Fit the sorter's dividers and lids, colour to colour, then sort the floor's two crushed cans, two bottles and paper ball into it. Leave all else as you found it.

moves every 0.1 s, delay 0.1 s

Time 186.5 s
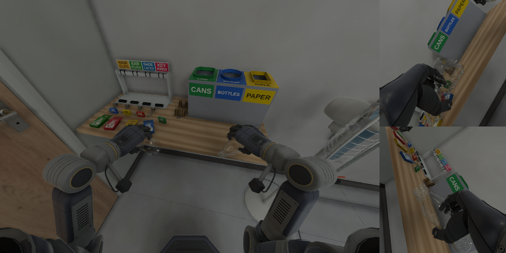C542 R546594332500582558443453567042t516516624i522572625m503574625r487574622l472570609e556634260 L456594332500582558442547433037t515479624i521430625m504425626r488426621l472410609e423631255 E500542

B542519445
B534516455
B526513466
B517509478
hold
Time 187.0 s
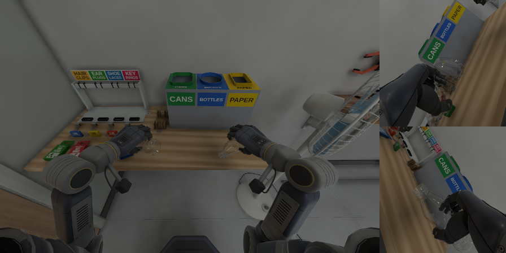C542 R546594331500582558443453567042t515516624i522572625m503574625r487574621l472570609e556634259 L456594331500582557442547433037t515479624i521430625m504425626r488426621l472410609e423631254 E500542

hold
hold
hold
hold
hold
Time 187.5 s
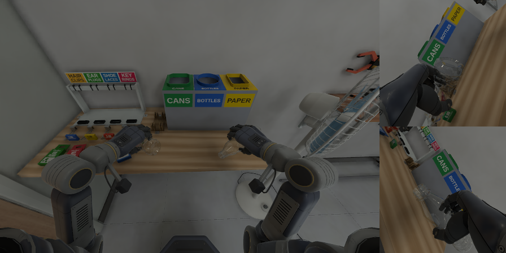C542 R545594331500582558443453567042t515516624i522572625m503574625r487574621l472570609e556634261 L456594332500582558442547433037t515479624i521430625m504425626r488426621l472410609e423631255 E500542

hold
hold
R498489504499502505500
R496478510497504511500
R495472513497506514500
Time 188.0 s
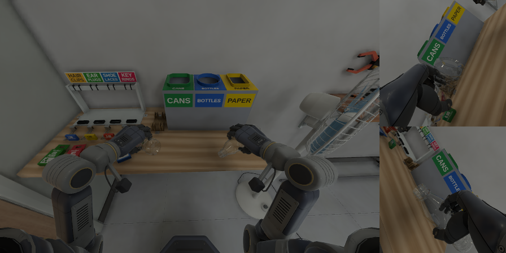C542 R545592332498582557445452568042t515516624i522572625m503574625r487574621l472570609e556634263 L456594332500582558442547433037t515479624i521430625m504425626r488426621l472410609e423631255 E500542

R495469514497507516500
R495467514496507517500
R495467515496506516500
R494467515497506516500
R494467514496507516500
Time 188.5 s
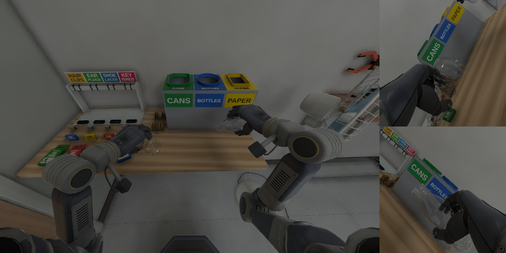C542 R541575340480583552469444577042t515516624i522572625m503574625r487574621l472570609e557623285 L456594332500582558442547433037t515479624i521430625m504425626r488426621l472410609e423631255 E500542

R494467514496507517500
R494468514497507517500t500512499i499493499m501495499r501497499
R495468515497507516500
R495468515496507516500
R494469514496507517500
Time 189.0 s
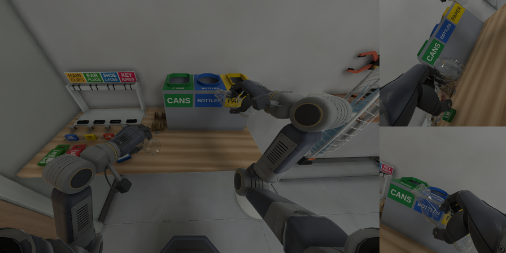C542 R537557349461577550498445583042t515516624i521572625m504574625r488575621l472570609e553609300 L456594332500582558442547433037t515479624i521430625m504425626r488426621l472410609e423631255 E500542

R494469513497507517500
R494468514497506516500
R494469514497506516500
R494471515497507516500
R495473516496507516500
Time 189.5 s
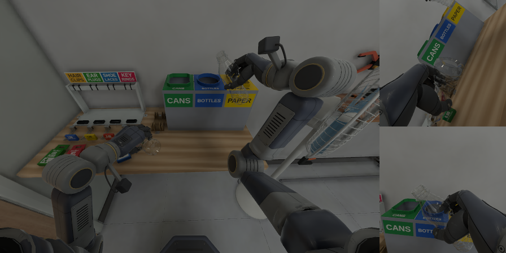C542 R533540358444566550525455586042t515516624i521572625m504574625r488575621l472570609e546595309 L456594332500582558442547433037t515479624i521430625m504425626r488426621l472410609e423631255 E500542

R494475518496507517500
R494478520497507517500
R494480523497507516500
R493482528497506515500
R491484536497505512500
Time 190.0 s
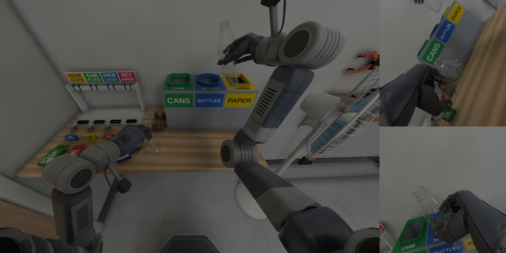C542 R530526369433550554547473584042t515516624i521572625m504574625r488575621l472570609e539584312 L456594332500582558442547433037t515479624i521430625m504425626r488426621l472410609e423631255 E500542

R490487544498505510500
R490493548499505510500
R491499547499504509500
R493502540499503508500
R495502533499503506500
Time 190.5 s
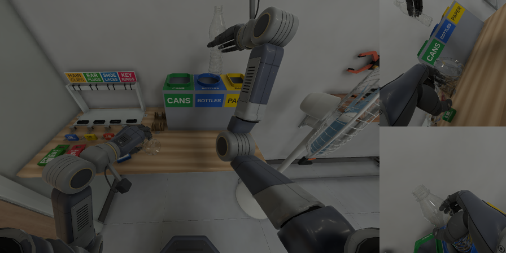C542 R524521394428539558558488581042t515516624i521572625m504574625r488575621l472570609e535576313 L456594332500582558442547433037t515479624i521430625m504425626r488426621l472410609e423631254 E500542

R496502526499503505500
R498501519500502504500
R499500510
R501499502
hold
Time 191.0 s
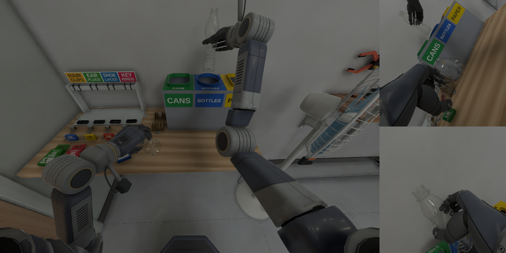C542 R521521407427533559561495579042t515516624i521572625m504574625r488575621l472570609e535572314 L456594332500582558442547433037t515479624i521430625m504425626r488426621l472410609e423631254 E500542

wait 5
R501499498
hold
hold
Rt501513499r500497500
R501505499
R501516500499500500500
